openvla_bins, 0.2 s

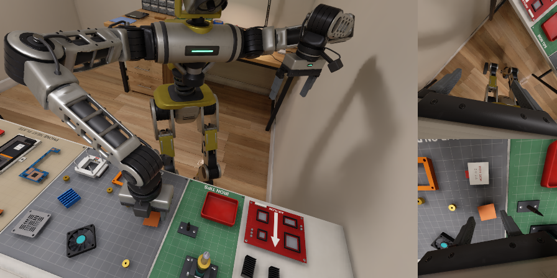R -153 197 523, -12 70 70, 99 16 1, 56. L 256 -145 632, -13 70 70, -94 14 -31, 110. Base. Camera 571, 13 -70 -70

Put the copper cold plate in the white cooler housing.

127 130 130 128 128 128 130 128 128 128 128 128 128 255 128 128 128
